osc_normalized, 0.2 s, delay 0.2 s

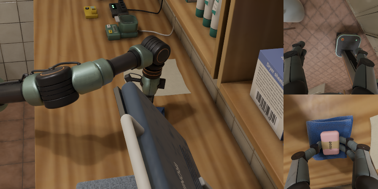R 402 -638 38, -4 6 -100, 88 48 -1, 39, tips 0 -29 145, 12 27 147, -12 28 146. L 314 326 19, 0 0 -100, 0 -100 0, 126, tips 0 75 145, 12 -74 147, -12 -74 147. Camera -523 -1192 917, 68 42 -60, 55 -84 3

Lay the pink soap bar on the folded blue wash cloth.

[0.000, 0.000, 0.000, 0.000, 0.000, 0.000, 0.17, 0.000, -0.107, 0.013, 0.000, 0.101, 0.006, 0.000, 0.089, 0.007, 0.000, 0.000, 0.000, 0.000, 0.000, 0.000, -1.00, 0.000, 0.000, 0.000, 0.000, 0.000, 0.000, 0.000, 0.000, 0.000]
